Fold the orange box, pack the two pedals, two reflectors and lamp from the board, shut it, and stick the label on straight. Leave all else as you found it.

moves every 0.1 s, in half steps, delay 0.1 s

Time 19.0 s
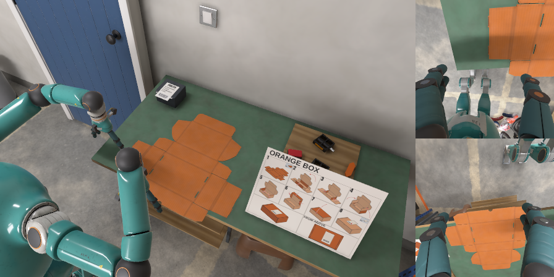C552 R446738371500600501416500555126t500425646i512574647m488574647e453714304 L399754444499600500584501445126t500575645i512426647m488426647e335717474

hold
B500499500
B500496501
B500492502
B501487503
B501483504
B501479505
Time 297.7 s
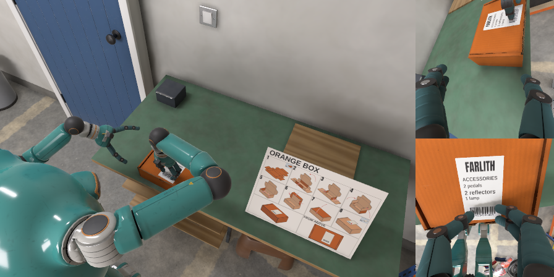C552 R463766413503600503584498446036t500473646i512526646m488526646e508689357 L421758442576564509471546416126t500575645i512426647m488426647e316759415

R500520500
R502514498t500499500
hold
hold
R502512498t500498501
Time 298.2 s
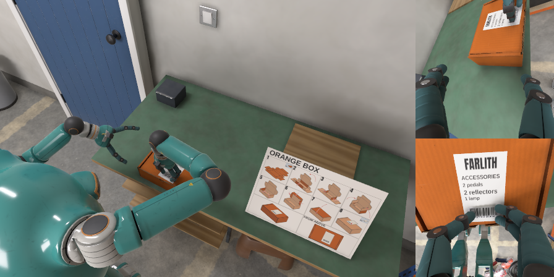C552 R463768413503600503584500446034t500474645i512525646m488526646e507690356 L421759442576564509471546416126t500575645i512426647m488426647e316759415

Rt500497501
Ri500501501m500500501
Rt500497502
hold
Rt500496502 L502498502
L503498504
hold
Ri500502500
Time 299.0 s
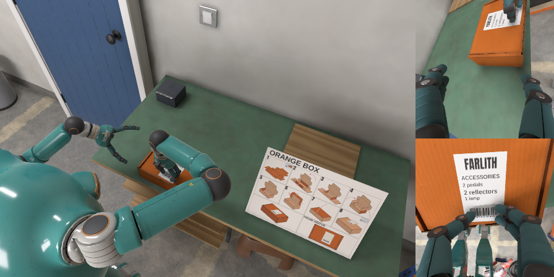C552 R463768413503600503584499446034t500474645i512526647m488526647e507690357 L421758443576564509471546416126t500575645i512426647m488426647e316759416

Rt500495502
hold
R509486496t500486501i500509500m500509500 L499490506
R521438492498500500500t500475501i500516500m500520500e512456479 L495476515
R546404487500500502500t500473499i500522500m500525500e523436452 L490464520
R580410471501498506500t500482499i500520500m500520500e533442420 L488460521
R601432463500496508500t500493499m500511499 L490464520
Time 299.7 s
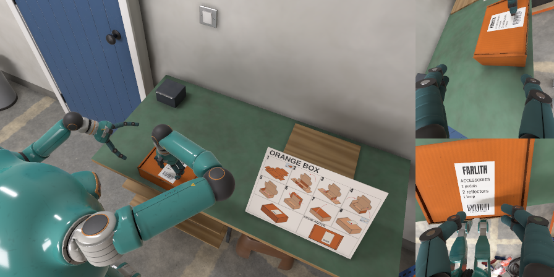C552 R470754411502600503584500446078t500449646i512544647m488546647e512680346 L419753446576564509471546416126t500575645i512426647m488426647e317756420

R611436463500496510500 L492462522
R611436463500496510500 L491462524
R609438462502494508500 L489464525
R584452471501496506500 L491472518
R542476485
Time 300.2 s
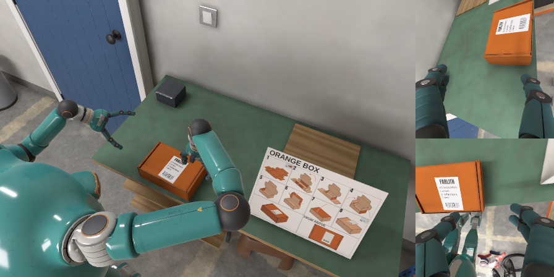C552 R499737401493600505586508450090t500446646i512553647m488553646e517673324 L417743452576564510471546416126t500575645i512426647m488426647e317751428

hold
hold
L500500500
hold
hold
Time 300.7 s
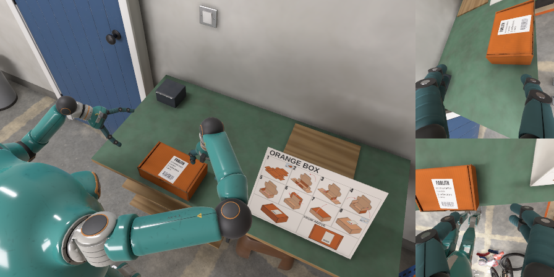C552 R501735400493600504586509450090t500446646i512553647m488553646e517672323 L417742453576564509471546416126t500575645i512426647m488426647e317751428

R500502500 L500502500
hold
hold
hold
hold
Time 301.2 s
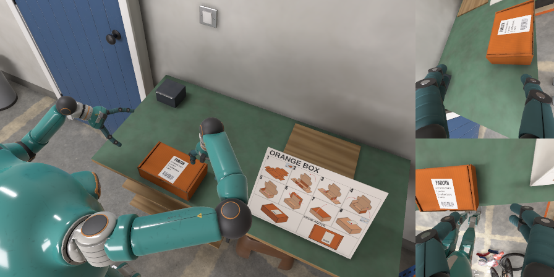C552 R501736400493600504586509450090t500446646i512553647m488553646e517673323 L417742453576564509471546416126t500575645i512426647m488426647e317751428

hold
hold
hold
hold
hold
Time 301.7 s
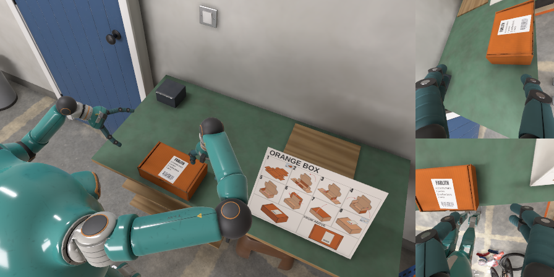C552 R501736400493600504586509450090t500446646i512553647m488553646e517673323 L417742453576564509471546416126t500575645i512426647m488426647e317751428

done
